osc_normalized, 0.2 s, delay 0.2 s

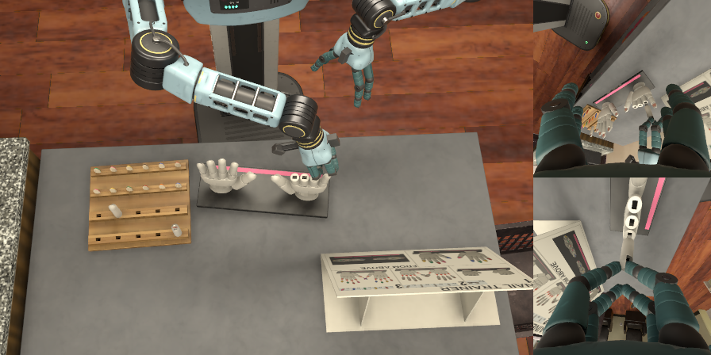R 524 110 215, 15 32 -94, -98 14 -11, 0, tips 19 -8 130, 19 9 130, -19 5 130, -19 -4 130. L 343 175 275, 15 -21 -96, 81 58 0, 112, tips 18 66 131, 19 -66 131, -19 -66 131, -19 66 131. Base. Camera 994 -103 1445, -35 6 -93, 16 99 0

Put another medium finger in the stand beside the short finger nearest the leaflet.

[0.000, 0.000, 0.000, 0.000, 0.000, 0.000, 1.00, 0.000, 0.000, 0.000, 0.000, 0.000, 0.000, 0.000, 0.000, 0.000, 0.000, 0.000, 0.000, 0.000, 0.000, 0.000, 0.000, 0.000, 0.000, -1.00, 0.000, 0.000, 0.000, 0.000, 0.000, 0.000, 0.000, 0.000, 0.000, 0.000, 0.000, 0.000, 0.000, 0.000, 0.000]
